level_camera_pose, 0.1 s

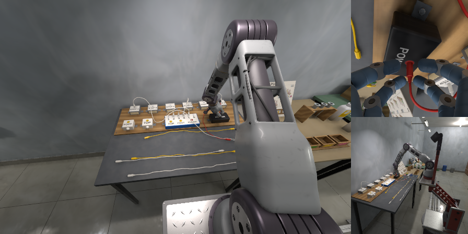R 324 607 658, 48 84 26, -47 0 88, 22, tips 18 -19 131, 18 19 130, -18 13 147, -18 -13 147. Base. Head -6 45. Camera 692, 0 70 71, 100 0 0
R581652414548584526453500588022t500500500i500500500m500500500r500500500 B500500500 E500500

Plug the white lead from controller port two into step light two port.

R578644413548584526453500588022r500500499
